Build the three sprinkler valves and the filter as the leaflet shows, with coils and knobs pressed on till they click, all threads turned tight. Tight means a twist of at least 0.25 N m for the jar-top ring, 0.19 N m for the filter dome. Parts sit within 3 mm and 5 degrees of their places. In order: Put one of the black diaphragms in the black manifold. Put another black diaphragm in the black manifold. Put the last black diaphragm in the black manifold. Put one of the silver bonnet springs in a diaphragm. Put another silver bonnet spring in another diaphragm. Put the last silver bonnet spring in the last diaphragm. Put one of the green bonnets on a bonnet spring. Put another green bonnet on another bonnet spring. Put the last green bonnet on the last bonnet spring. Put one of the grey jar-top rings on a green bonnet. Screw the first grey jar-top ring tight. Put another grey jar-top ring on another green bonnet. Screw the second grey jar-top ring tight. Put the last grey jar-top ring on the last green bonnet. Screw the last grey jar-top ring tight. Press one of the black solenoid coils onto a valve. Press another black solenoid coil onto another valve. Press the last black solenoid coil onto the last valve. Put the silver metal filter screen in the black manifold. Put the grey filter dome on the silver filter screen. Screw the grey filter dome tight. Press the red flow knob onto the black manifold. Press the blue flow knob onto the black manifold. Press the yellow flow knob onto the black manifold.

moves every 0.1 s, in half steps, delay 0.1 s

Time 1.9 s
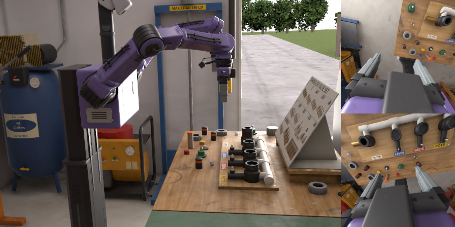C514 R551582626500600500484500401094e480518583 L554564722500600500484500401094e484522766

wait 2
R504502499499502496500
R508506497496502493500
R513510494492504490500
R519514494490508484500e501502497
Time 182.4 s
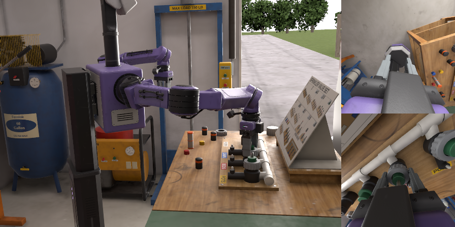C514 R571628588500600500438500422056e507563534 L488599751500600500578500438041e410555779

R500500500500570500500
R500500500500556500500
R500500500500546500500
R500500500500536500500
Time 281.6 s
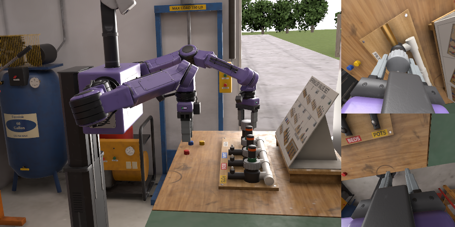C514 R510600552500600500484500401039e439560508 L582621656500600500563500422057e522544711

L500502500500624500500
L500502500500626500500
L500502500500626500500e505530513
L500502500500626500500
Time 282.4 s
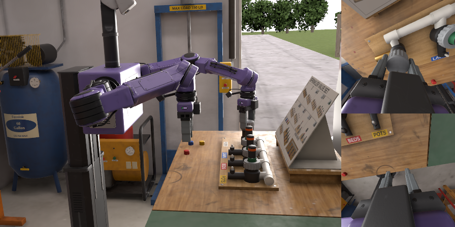C514 R510600552500600500484500401039e439560508 L582621656501600500425500434057e523554715

L500502500500628500500e504530505
L500502500500628500500
L500502500500626500500
L500502500500626500500e503526501
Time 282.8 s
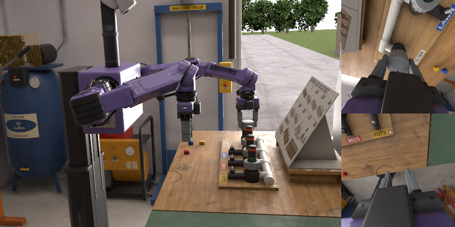C514 R510600552500600500484500401039e439560508 L582621656500600500400500507057e524559717

L500502500500626500500
L500502500500626500500e499530504
L500502500500626500500
L500502500500626500500e501526502
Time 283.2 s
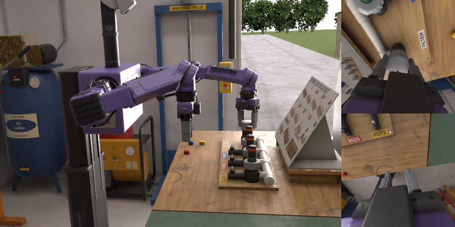C514 R510600552500600500484500401039e439560508 L582621656500600500434500575057e524563717

L500502500500626500500
L500502500500626500500e499528498
L500502500500626500500
L500502500500626500500e497530499
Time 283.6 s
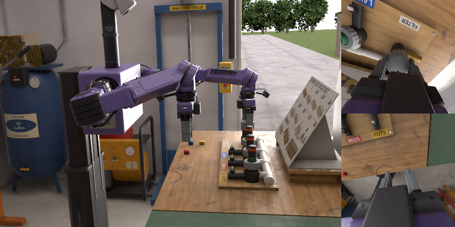C514 R510600552500600500484500401039e439561508 L582621656500600500505500600057e524567717

L500502500500624500500
L500502500500592500500
L500502500500550500500
hold
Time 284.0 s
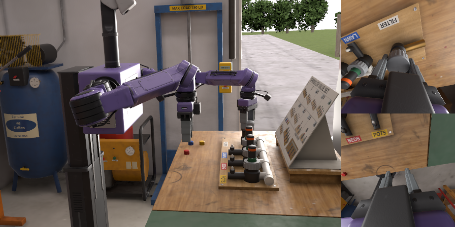C514 R510600552500600500484500401039e439560508 L582621656500600500566500575057e524571717

hold
hold
L500502500500500500510
hold
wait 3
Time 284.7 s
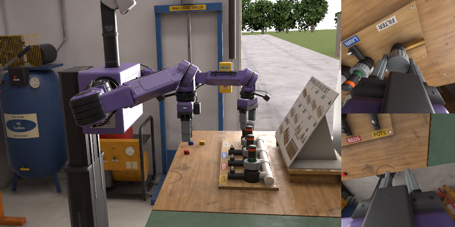C514 R510600552500600500484500401039e439560508 L582621656500600500569500572057e524572717

hold
L500498500500482500500
L498498501500442500500e501492502
L500498500500402500500
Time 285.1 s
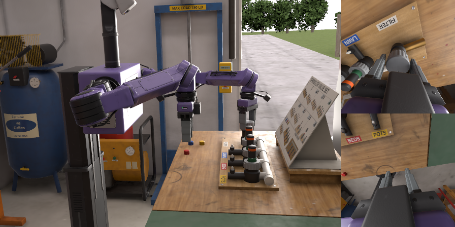C514 R510600552500600500484500401039e439560508 L582622656500600500565500576067e524572717

L500500500500380500500e501482502
L500500500500374500500
L500500500500372500500e501478502
L500500500500372500500
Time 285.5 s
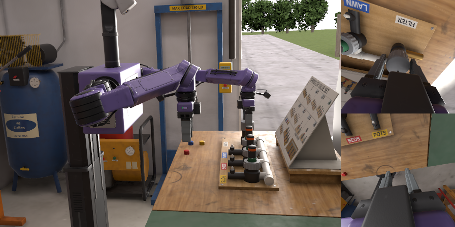C514 R510600552500600500484500401039e439560508 L582622656500600500498500600067e524568717

L500498500500372500500e500478500
L500498500500372500500
L498500501500372500500e501476497
L500500500500372500500
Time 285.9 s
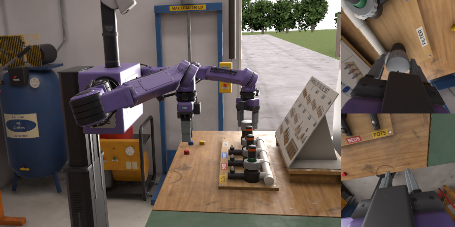C514 R510600552500600500484500401039e439560508 L582621656500600500427501569067e524564717

L500500500500372500500e501480496
L500498500500372500500
L500498500500372500500
L499500503500372500500e500476494
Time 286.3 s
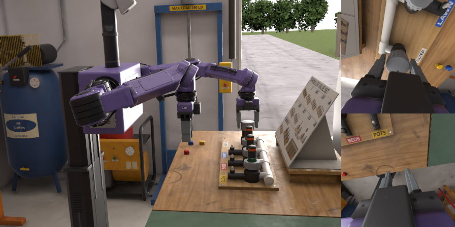C514 R510600552500600500484500401039e439560508 L582622656501600500400501496067e524560717

L499500503500372500500
L498500501498372501500
L500498500498372501500e499472490
L500498500498372501500
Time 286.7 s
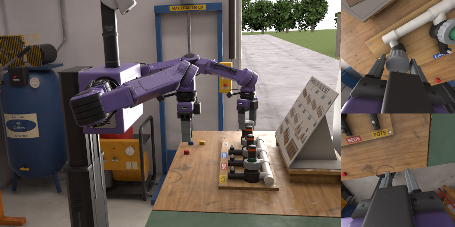C514 R510600552500600500484500401039e439560508 L582622656501600500433500426067e523554716

L500500500501372502500e498480488
L500500500500372500500
L500500500500372500500
L500498500500380500500e495474487
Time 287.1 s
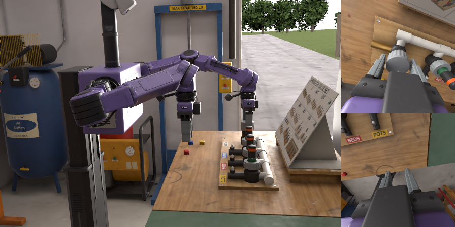C514 R510600552500600500484500401039e439560508 L582622656500600500506500400067e523550714

L500498500500396500500
L500500500500420500500
L500500500500444500500
L501500502500466500500
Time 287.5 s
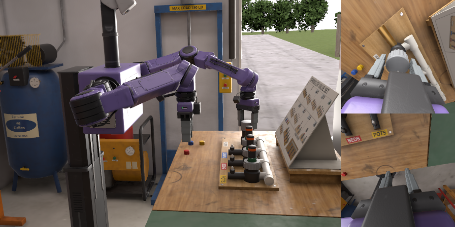C514 R510600552500600500484500401039e439560508 L582621656500600500562500422067e522545711

L500500500500482500500
hold
L498500501
L498500501500500500460
